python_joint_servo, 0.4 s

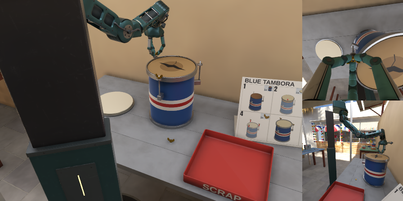R joints 51 44 58 36 -85 116, 481 -386 328, 0 0 -100, -96 -27 0, 10, tips 0 -12 151, 12 7 152, -12 7 152. Torso joints 827. Base. Camera -713 -146 831, 82 -14 -55, -20 -98 -4
arm.servo_j([0.882, 0.762, 1.020, 0.630, -1.480, 2.027])
arm.gripper.move(0.010)
arm.move_thumb(0.000, -0.012, 0.151)
arm.move_index(0.012, 0.007, 0.152)
arm.move_middle(-0.012, 0.007, 0.152)
torso.move(0.827)
base.move(0.000, 0.000, 0.000)

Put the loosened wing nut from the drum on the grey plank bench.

arm.servo_j([0.862, 0.766, 1.135, 0.610, -1.570, 2.112])
arm.gripper.move(0.000)
arm.move_thumb(0.000, -0.011, 0.151)
arm.move_index(0.004, 0.004, 0.148)
arm.move_middle(-0.004, 0.004, 0.148)
